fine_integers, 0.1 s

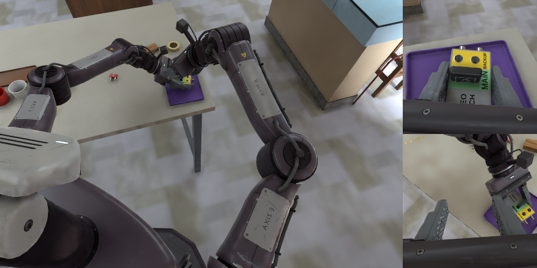R 565 203 274, -1 73 -68, 100 0 -1, 56. L 703 260 48, 40 -70 -60, -87 -50 0, 50. Camera 109 -178 859, 44 25 -86, 52 -85 1
56518,20327,27428,-17324,-17365,-7479,5578,70288,25988,4840,21344,-12328,10746,4972

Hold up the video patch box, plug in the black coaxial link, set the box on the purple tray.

56547,20323,27411,-17322,-17362,-7476,5578,70259,25894,3480,21341,-12331,10764,3972
